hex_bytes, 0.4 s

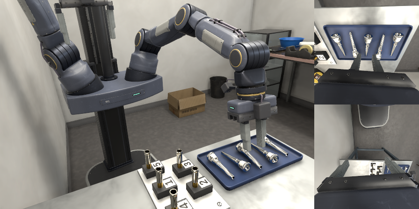R -182 47 582, 0 100 0, 87 0 49, 110. L 227 328 448, 7 97 -23, 95 0 30, 32. Camera 387, -3 41 91, 100 7 0

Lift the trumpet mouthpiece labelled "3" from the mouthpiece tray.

80080080080080080000085A80493B7F8818820B3B
